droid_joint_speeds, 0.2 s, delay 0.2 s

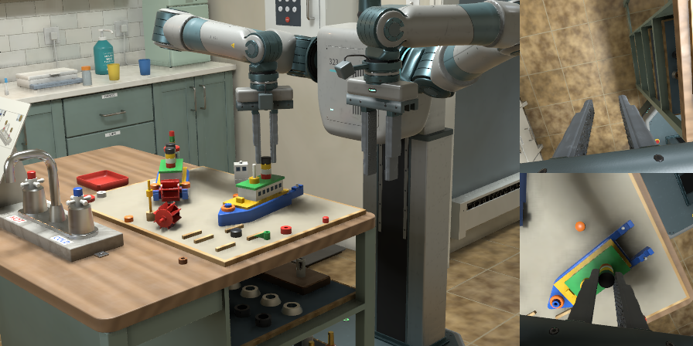R joints 105 11 -94 106 104 -85 42, 492 53 133, 0 0 -100, -79 61 0, 24. L joints 128 56 -124 80 -70 92 17, 623 500 211, 0 0 -100, -4 -100 0, 40. Torso joints 627. Base. Camera 1737 1391 611, -65 -71 -27, -73 68 -3

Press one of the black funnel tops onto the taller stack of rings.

[-0.03, 0.00, -0.02, 0.00, -0.04, 0.02, 0.00, 1.00, 0.00, -0.01, 0.00, -0.01, 0.00, 0.00, 0.00, 0.69, -0.001, 0.000, 0.000, 0.00]
